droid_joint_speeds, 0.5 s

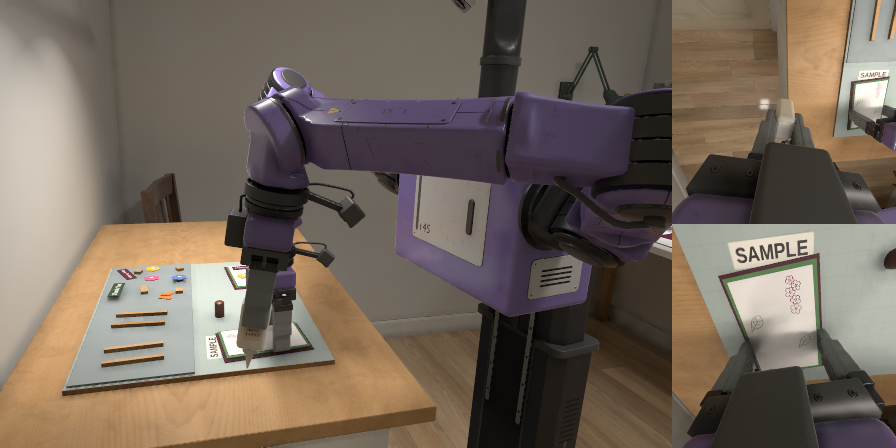R joints 125 24 48 116 -51 -64 95, 411 -82 867, 0 0 -100, -7 -100 0, 86. L joints 123 45 69 103 -41 -94 61, 511 159 1022, 12 -11 -99, -36 -93 6, 23. Torso joints 702. Base. Camera 664 687 1268, -41 -88 -25, -91 42 4

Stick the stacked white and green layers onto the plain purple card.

[0.00, 0.00, 0.00, 0.00, 0.00, 0.00, 0.00, 0.00, 0.00, 0.00, 0.00, 0.00, 0.00, 0.00, 0.00, 1.00, 0.000, 0.000, 0.000, 0.000]
